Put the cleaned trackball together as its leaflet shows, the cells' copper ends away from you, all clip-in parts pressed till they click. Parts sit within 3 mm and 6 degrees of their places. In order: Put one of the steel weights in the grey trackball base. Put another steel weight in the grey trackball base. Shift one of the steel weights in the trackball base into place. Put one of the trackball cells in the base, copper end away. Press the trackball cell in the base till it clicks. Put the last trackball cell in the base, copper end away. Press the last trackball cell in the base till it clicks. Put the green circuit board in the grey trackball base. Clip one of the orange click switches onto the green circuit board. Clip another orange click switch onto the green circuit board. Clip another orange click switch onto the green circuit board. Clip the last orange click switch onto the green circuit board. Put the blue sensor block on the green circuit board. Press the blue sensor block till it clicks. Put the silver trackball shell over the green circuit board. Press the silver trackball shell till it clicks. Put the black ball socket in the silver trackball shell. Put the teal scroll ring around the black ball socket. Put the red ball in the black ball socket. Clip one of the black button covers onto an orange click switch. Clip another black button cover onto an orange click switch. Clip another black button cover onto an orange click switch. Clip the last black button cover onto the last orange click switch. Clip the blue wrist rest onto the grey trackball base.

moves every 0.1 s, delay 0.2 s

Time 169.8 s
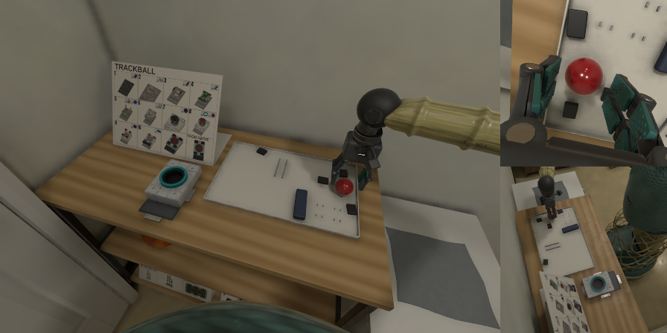C545 R568626366501600500405501530065e659558288

R500505500
hold
hold
R499500500500500500481
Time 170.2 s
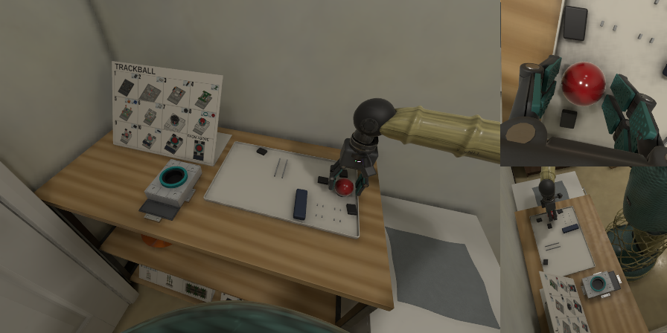C545 R568631366501600500405501530065e659560289

hold
hold
hold
R500499500
hold
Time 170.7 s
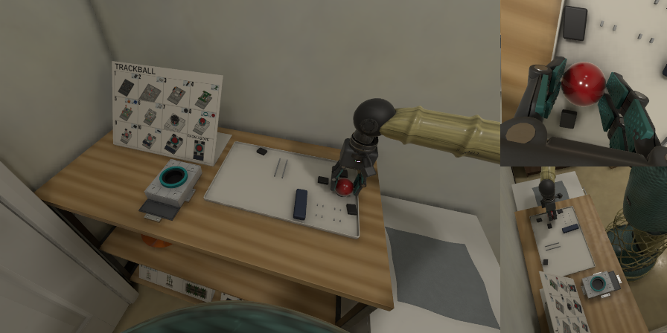C545 R568631366501600500405501530053e659560289

hold
R497491500
R491483500
R475478501
R459480502
R449486504
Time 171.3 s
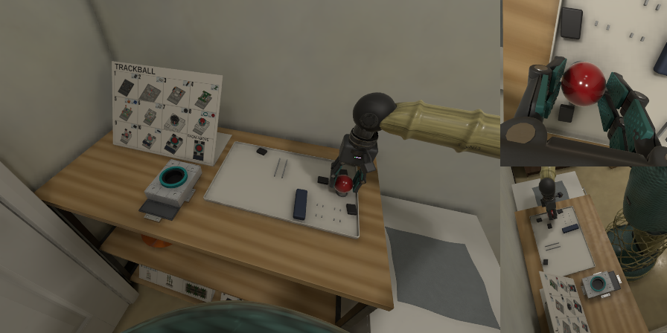C545 R565626366501600500405501530053e658558289

R444491504
R443495503e468496538
R444496503
R444497503
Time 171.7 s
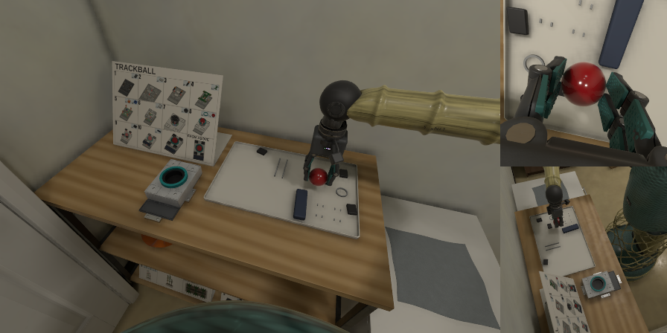C545 R543621368501600500405501530053e647552303

R444496503
R443495503e459496532
R443495503e457498531
R444496503
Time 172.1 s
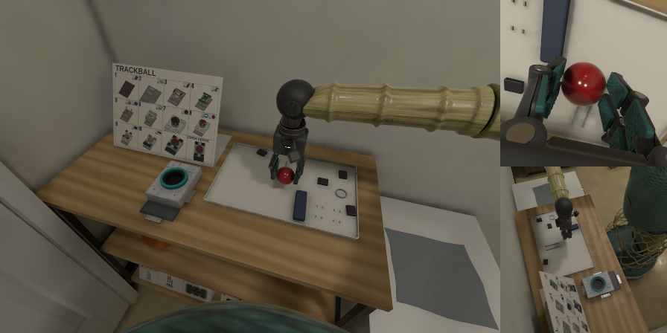C545 R516620369501600500405501530053e626551323

R444496503
R444496503
R444496503
R444496503e452500520
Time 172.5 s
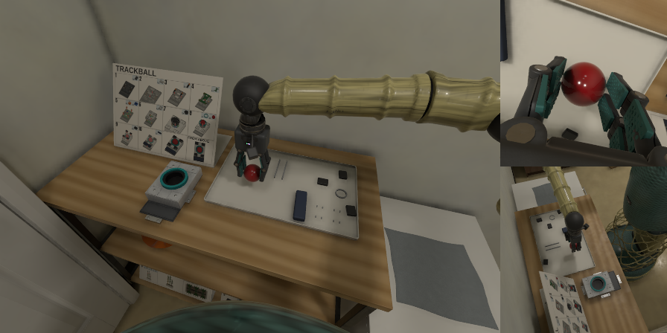C545 R492619371501600500405501530053e605549335

R444496503e451502518
R444496503
R444495503
R444496503
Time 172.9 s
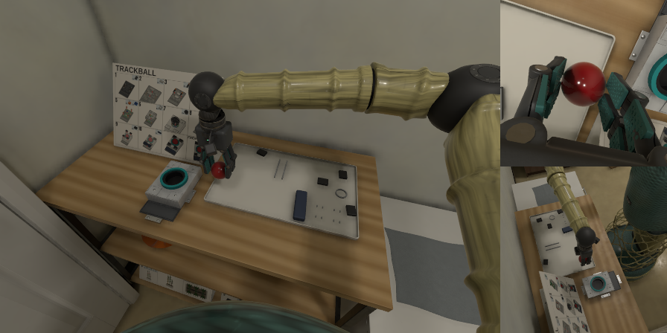C545 R471618372501600500405501530053e589549341

R446497503
R451500503
R459502503
R472506502
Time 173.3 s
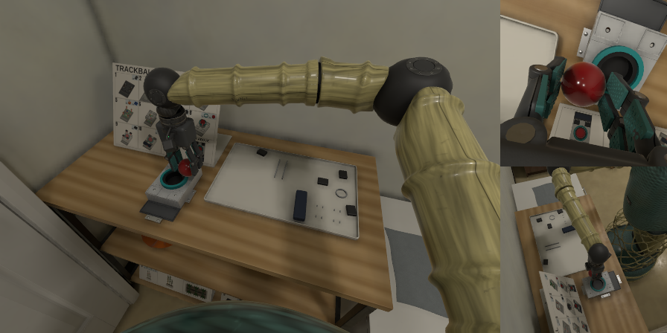C545 R445617374502600500405502530053e561548347

R486508501
R496505501
hold
R500499500
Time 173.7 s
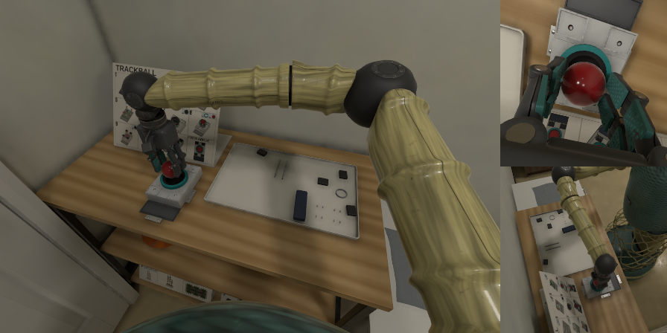C545 R437619375501600500405501530053e553550348

hold
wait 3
R501505500
R501511500
R501515500
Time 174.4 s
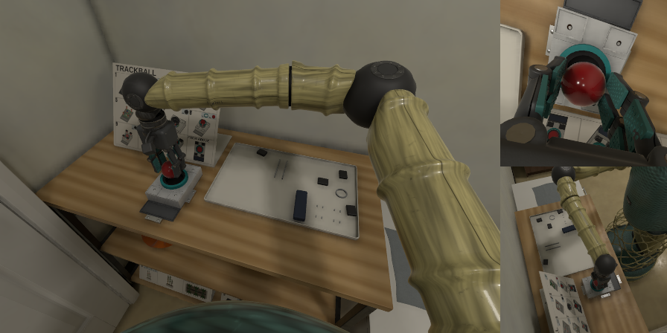C545 R437619375501600500405501530053e553550348

R500515500
R500513499
R500509499
R500504500
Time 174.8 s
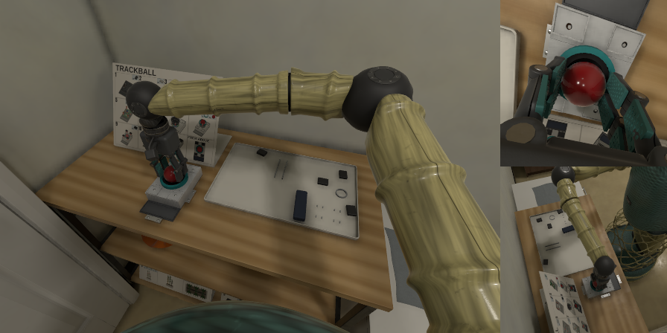C545 R437626375501600500405501530053e553554349

hold
hold
R500500500
hold
hold
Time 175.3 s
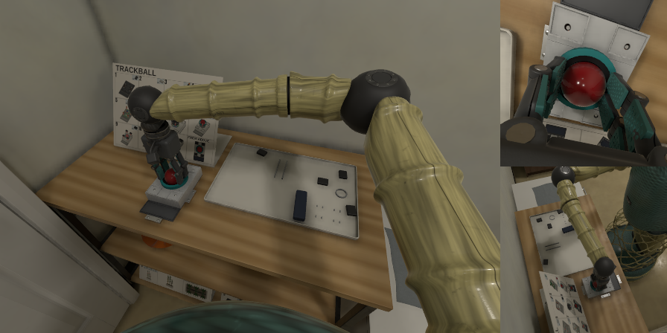C545 R437627375501600500405501530053e553554349

hold
R500499500
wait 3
R500500500500500500510
R500500500500500500505
hold
hold
R500498500
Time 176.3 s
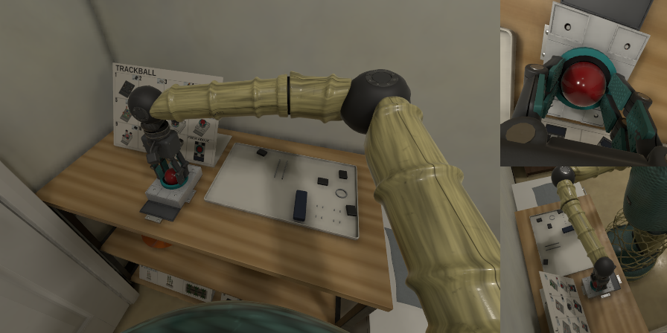C545 R437627375501600500405501530059e553554349

R500491500
R500484500
R501477500
R506475500
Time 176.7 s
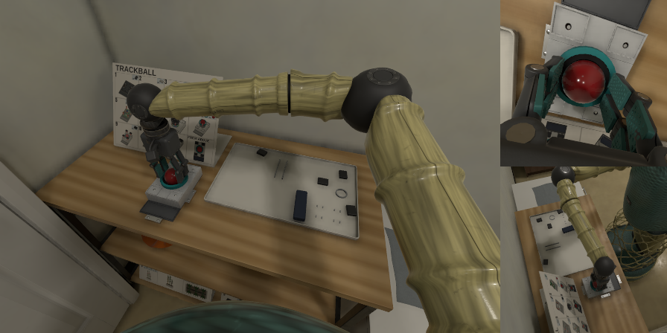C545 R437624375501600500405501530059e553553348

R520479501
R535486502500500500485
R548493503
R554497503
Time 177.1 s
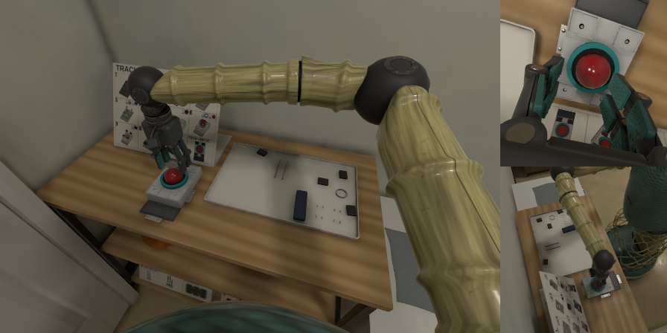C545 R445615375501600501405501530058e562547347

R556499503
R556499504
R556500504
R556500504
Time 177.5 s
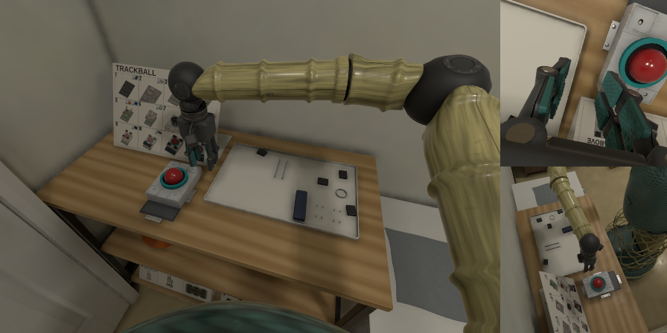C545 R468614376500600501405500530044e584546342

R556500503500499500500e548505483
R556500503e548506481
R557500504e546505479
R556500504
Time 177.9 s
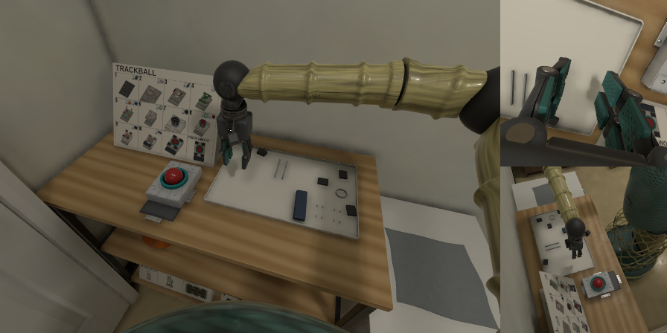C545 R490614377500600501404500529044e600547337

R555500503499499499500
R555500503
R556500504
R556500504e538506472
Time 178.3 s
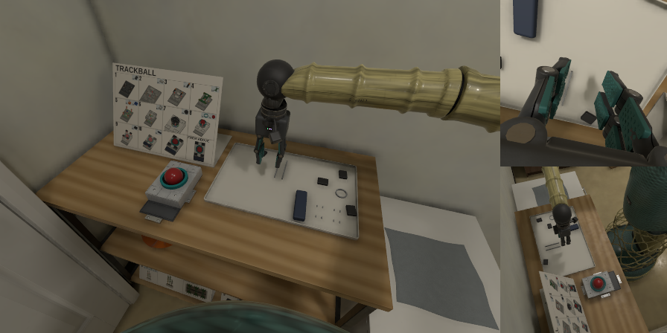C545 R514614379500600501404500528044e619549326

R555500503e537508471
R555502503
R553509503500499499500
R547517503
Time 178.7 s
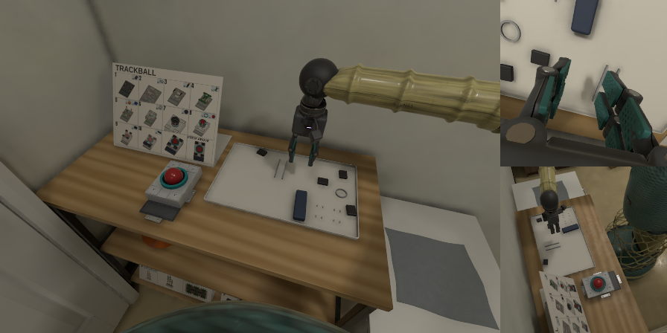C545 R538614380500600501404500528044e636551314

R533527502
R520531502
R509526501
R503516500
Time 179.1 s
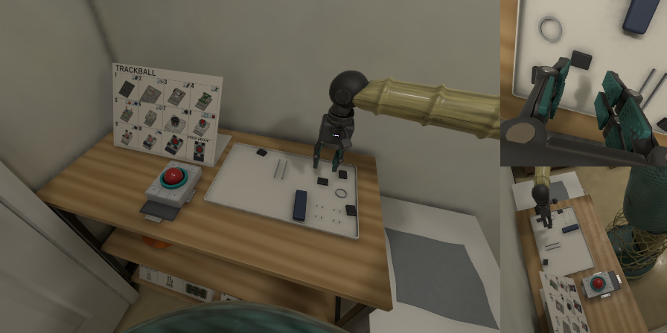C545 R555623381501600500404500528044e647555304

R500507500e501506500
hold
hold
hold
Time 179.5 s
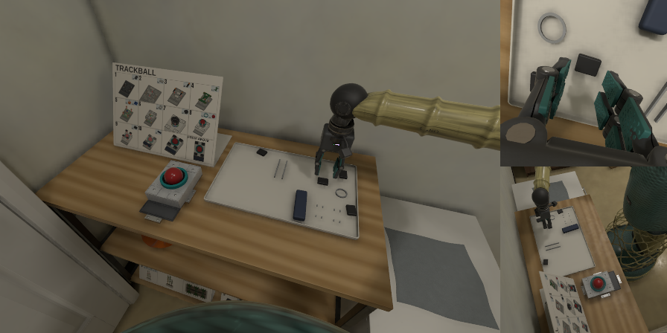C545 R557629381501600501404501528044e648559303

hold
hold
R500509499
R499517499
R499519500
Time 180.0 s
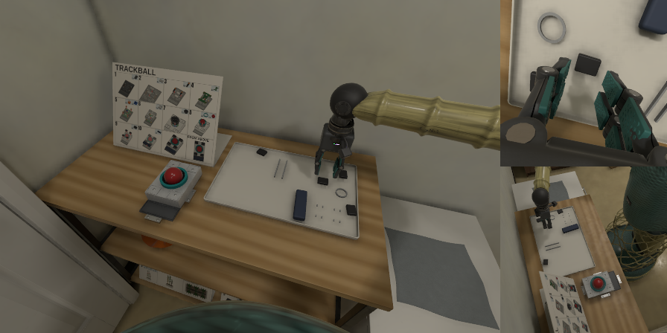C545 R557629381501600501404501528044e648559303

R499514500
R500507500
R500502500
hold
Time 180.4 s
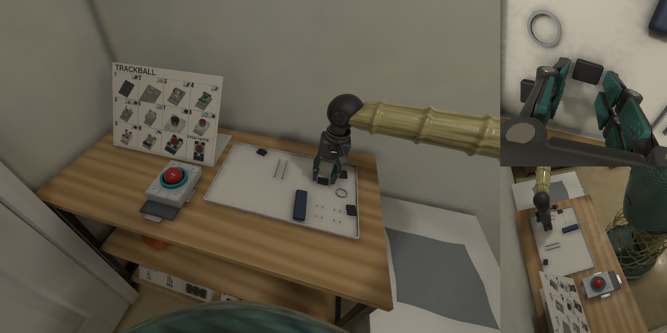C545 R557636381501600500404501528044e648562304

R500500499500501500481
hold
hold
hold
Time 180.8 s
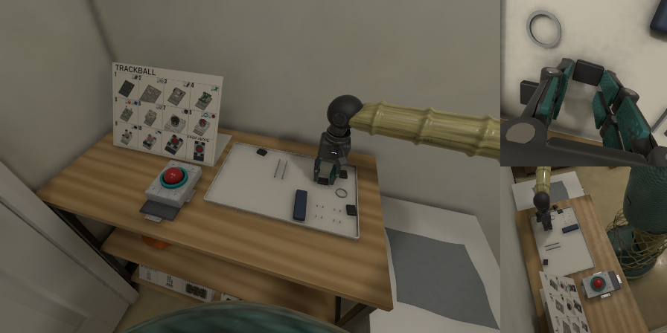C545 R557636381501600501404501528033e648562304

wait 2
R499491500
R498481501
R493469501e497489502
R486463501
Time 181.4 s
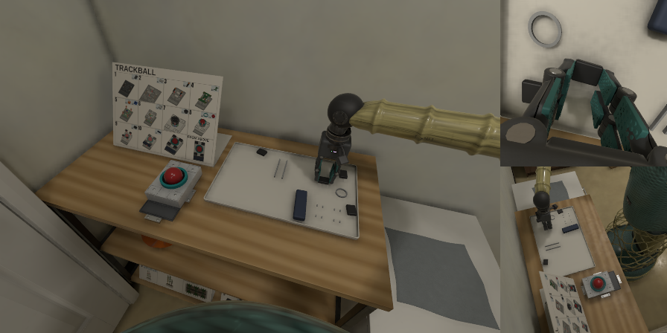C545 R557634381501600501404501528033e648561304

R473465503
R461473504
R452485505
R448494505
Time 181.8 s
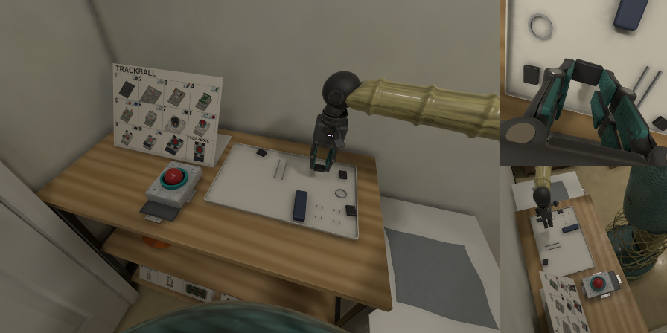C545 R549620382501600501404501528033e645556307

R447498505e465500530
R446499505e464502529
R446500505
R446500506
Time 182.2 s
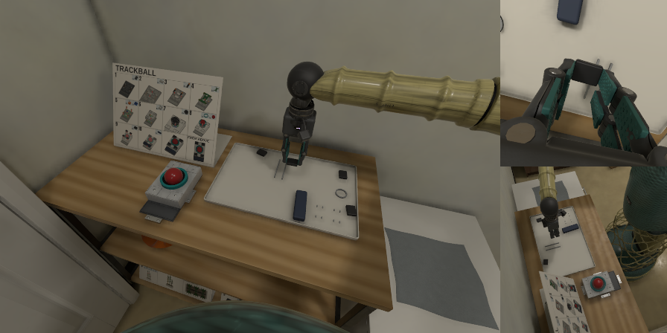C545 R524617385501600500404501528033e626552322

R446500505500501501500
R446500505
R447500505
R446500505
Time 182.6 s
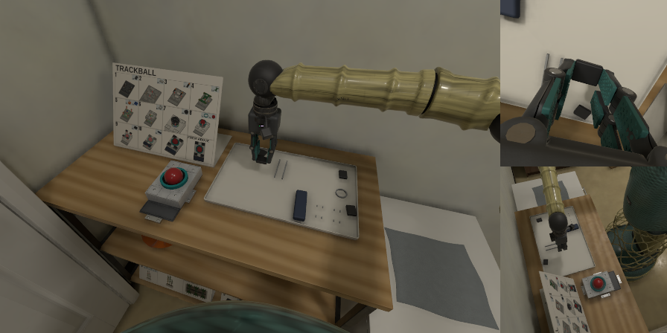C545 R501617387501600500404501529033e608551334

R446500505e453502519
R447500505501501500500e453504517
R447500505
R447499505
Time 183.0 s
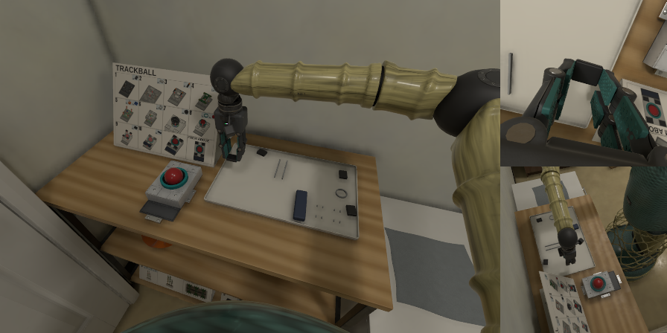C545 R478617390501600500405501530033e588551342

R447499505
R447500505
R447502505
R449504505
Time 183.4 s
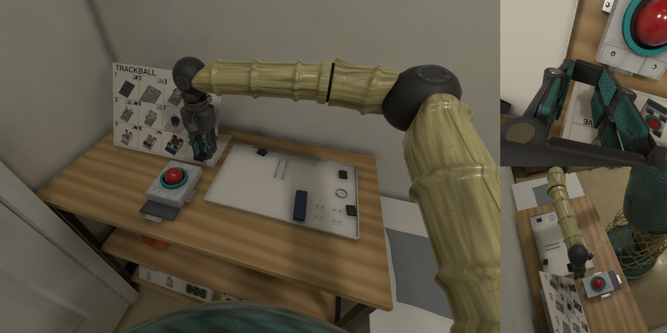C545 R458617392501600500405501530033e572551346

R457510504
R467515503
R481516502
R492513502
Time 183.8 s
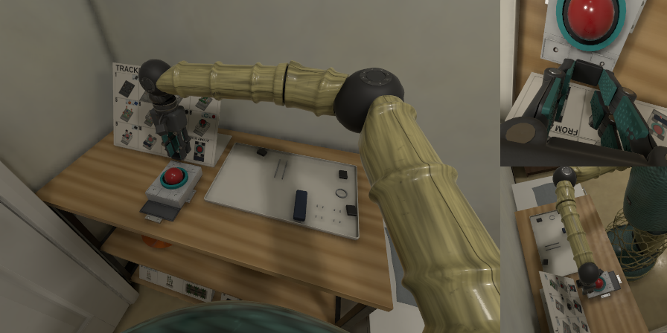C545 R438620394501600500405501530033e550553349

R498507501
hold
hold
hold
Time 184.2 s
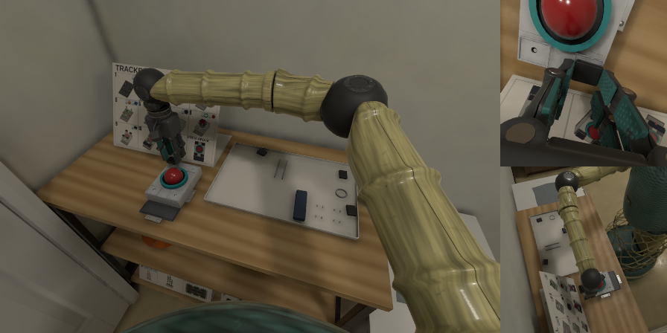C545 R434625394501600501405501530033e545556349

hold
R501500500
hold
R501500500
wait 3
R500505500
R500510500
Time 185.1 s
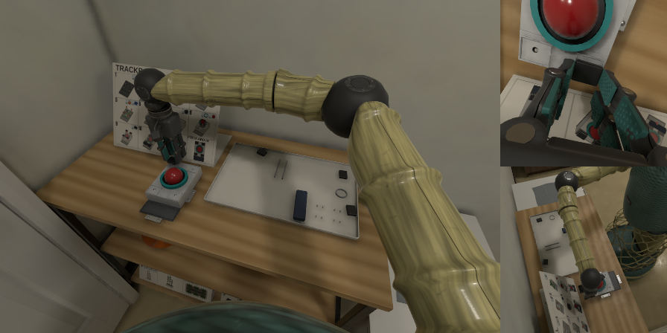C545 R434625394501600501405501530033e545556349

R500512500
R500510500
R500513500
R500516500
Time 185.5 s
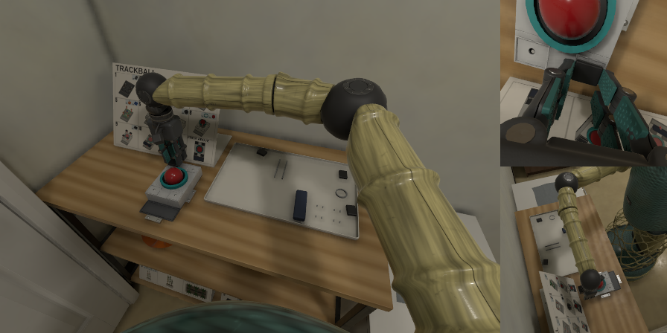C545 R434628395501600500405501530033e545558350

R500517500
R500515500
R500510500
R500506500
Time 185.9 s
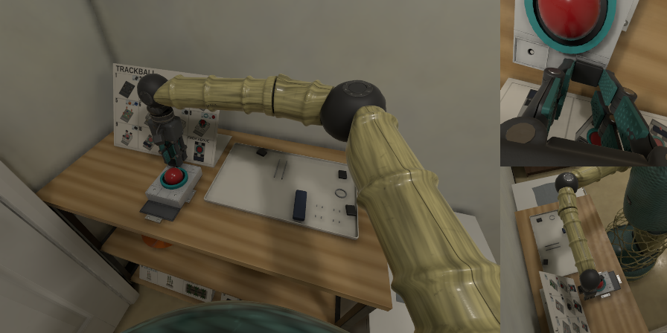C545 R434628395500600500405500530033e545559350

R500505500
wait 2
R500499500
R500495500500500500500
R500494499
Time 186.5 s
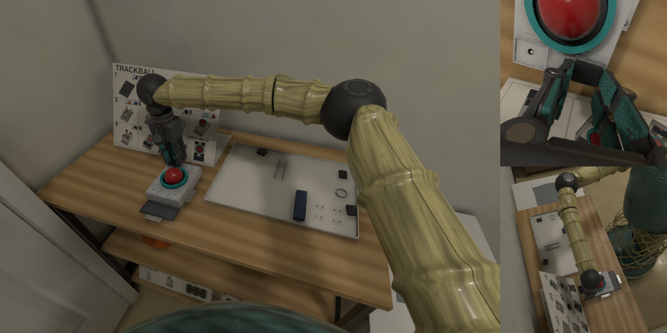C545 R434628395501600500405500530033e545558349

R500497498
R499503499
R499507500
R500508500
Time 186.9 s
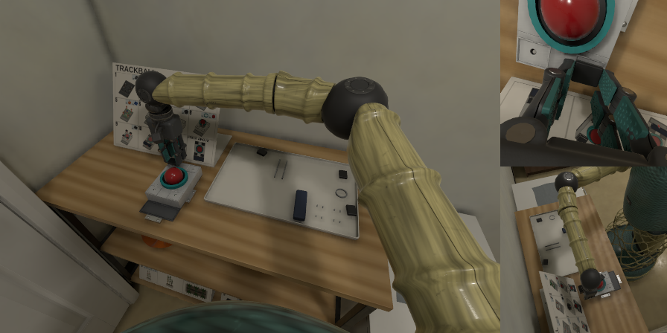C545 R434626394501600500405500530033e545557349

R501507500
R501510500
R500513500
hold
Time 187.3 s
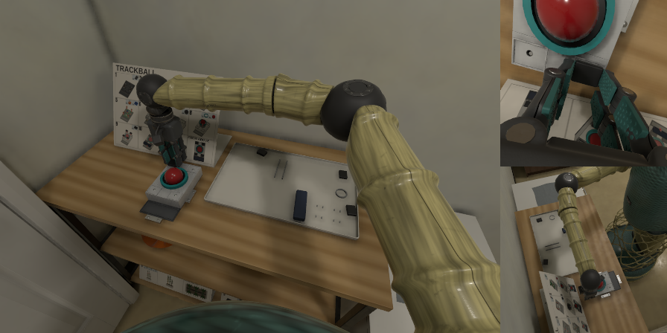C545 R434628394500600500405500530033e545559350

hold
R501508500
R501503500
hold
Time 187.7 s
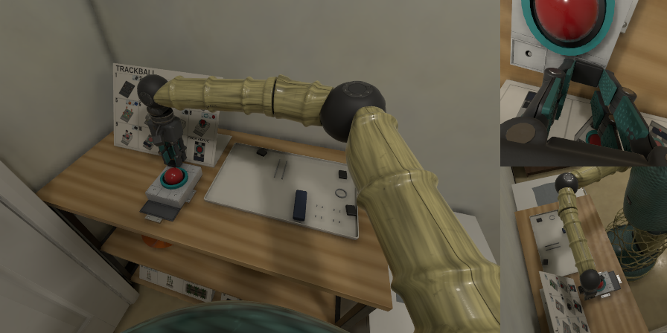C545 R434629395499600499405500530033e545559350

hold
R500500500500500500500
hold
hold
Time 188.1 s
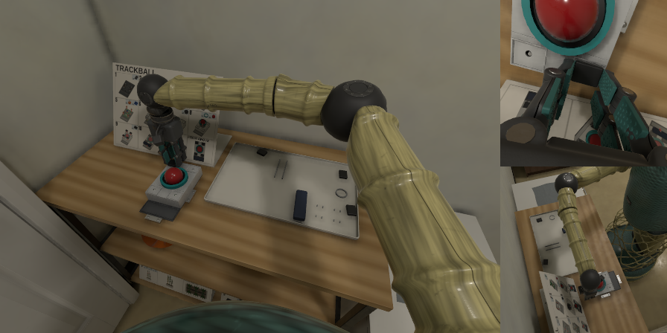C545 R434629394500600500405500530033e546559350

hold
R500500500500500499510
R500500500500500500505
R500499500
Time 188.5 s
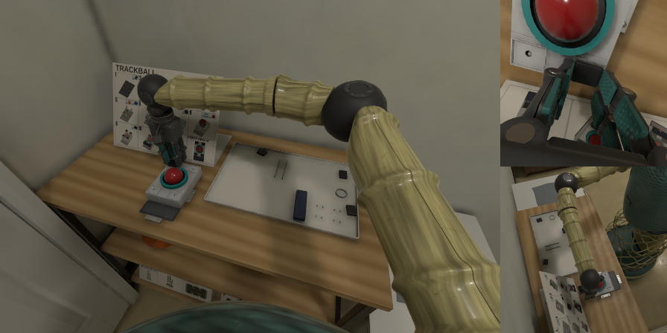C545 R434629394499600499405499530034e546559349

R502494500501500499500
R505487499
R517481498501501499500
R532479498500503499506
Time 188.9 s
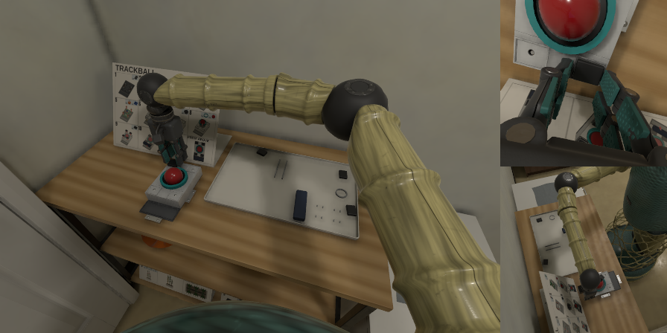C545 R434627394500600500405500530038e546558349

R546484498500507500500
R552492497500511500500
R554497497499515500500
R553499497499518500500
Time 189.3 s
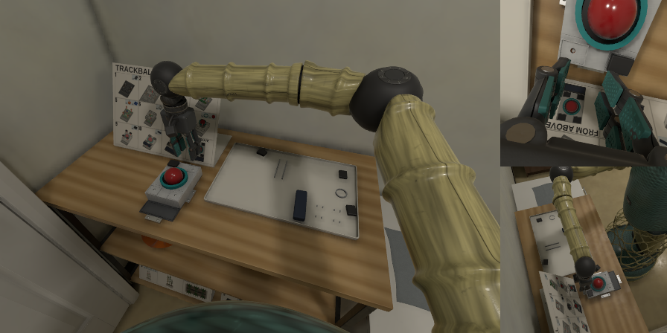C545 R449620393500600501407500537044e558552348

R551500498499519500500
R551500498500519500500
R551500498500519499500
R550500497499518499500
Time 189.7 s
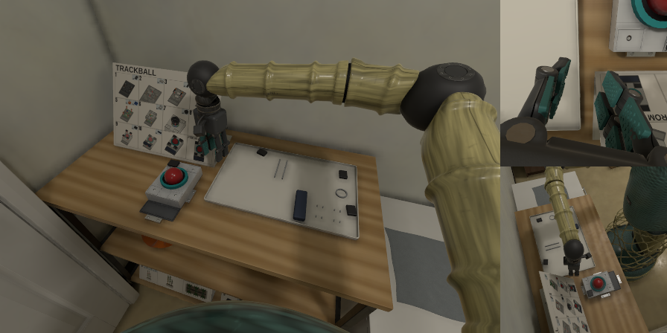C545 R471619392500600501420500560044e579550344

R550501497499518500500
R550500497500519500500e542500483
R550500497500519500500
R549500497499518500500
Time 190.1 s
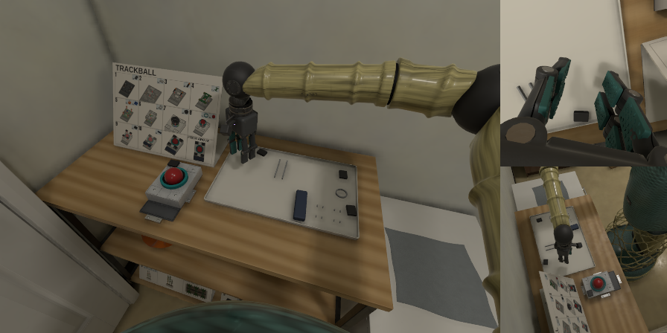C545 R493619390500600501439499579044e598547338

R549500498499518500500
R550500498500519499500
R550500497500519499500
R549499497500518500500
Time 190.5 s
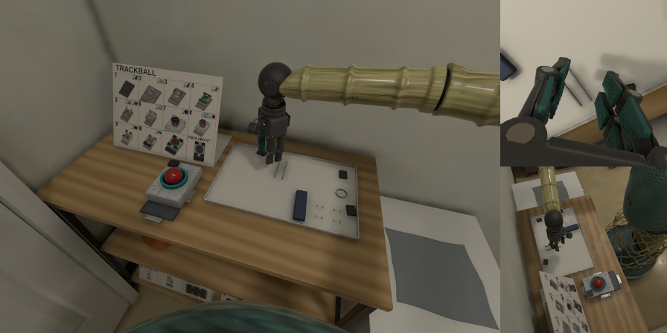C545 R517619389500600501467499594044e619546326

R549500497499518500500e533501475
R550500497499518500500e532502474
R551500497500518500500e531502473
R551499497500518499500e530501472
